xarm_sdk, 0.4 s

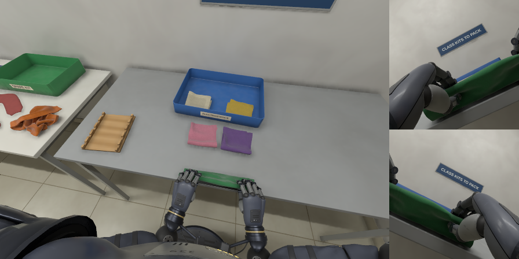R 351 -121 35, 85 23 -48, 49 0 87, 0, tips 15 43 122, 21 58 125, 4 57 124, -12 61 121, -28 57 109. L 352 42 35, 83 -25 -50, -51 1 -86, 4, tips 16 -40 123, 21 -60 125, 5 -58 124, -13 -61 121, -28 -58 109. Base. Head 10 52. Camera 124 13 640, 60 11 -79, 17 -98 0
right.set_servo_cartesian([350.9, -121.5, 35.1, 118.7, -6.7, 101.5])
right.set_gripper_position(0)
right.move_thumb(15.4, 43.0, 122.1)
right.move_index(21.3, 58.1, 124.8)
right.move_middle(4.2, 57.4, 124.0)
right.move_ring(-12.3, 60.7, 121.5)
right.move_little(-27.9, 57.0, 109.2)
left.set_servo_cartesian([352.3, 41.6, 35.4, -120.2, -6.9, -102.9])
left.set_gripper_position(35)
left.move_thumb(15.8, -39.6, 122.6)
left.move_index(21.3, -59.6, 124.8)
left.move_middle(4.6, -57.6, 124.4)
left.move_ring(-12.5, -61.3, 121.2)
left.move_little(-28.0, -57.9, 108.9)
base.move(0.0, 0.0, 0.0)
head.move(10.0, 52.1)

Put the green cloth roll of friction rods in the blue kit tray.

right.set_servo_cartesian([362.2, -122.2, 44.2, 122.1, -7.4, 101.0])
right.move_thumb(17.4, 55.2, 117.0)
right.move_index(20.1, 50.0, 121.7)
right.move_middle(4.2, 55.4, 123.0)
right.move_ring(-12.3, 58.4, 120.5)
right.move_little(-27.9, 56.9, 109.1)
left.set_servo_cartesian([363.5, 41.6, 43.8, -123.1, -7.5, -102.5])
left.set_gripper_position(0)
left.move_thumb(17.8, -55.3, 116.3)
left.move_index(20.8, -49.6, 121.7)
left.move_middle(4.6, -54.3, 123.3)
left.move_ring(-12.5, -58.6, 121.2)
left.move_little(-27.9, -57.2, 108.9)
base.move(0.1, 0.0, 0.0)
head.move(10.1, 52.1)
